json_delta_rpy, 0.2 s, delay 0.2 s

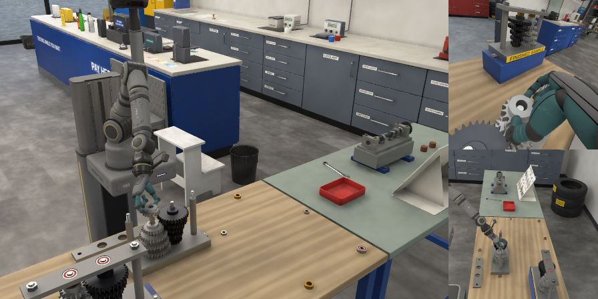R 552 -116 1005, 48 21 -85, 39 -92 0, 21, tips 13 16 91, 14 61 92, 6 38 52. Base. Camera 1616 -606 1733, -74 53 -41, 59 81 0

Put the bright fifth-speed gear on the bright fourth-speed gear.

{"arm": {"position": {"x": -0.3, "y": -0.3, "z": -5.8}, "grip": 0.07}}
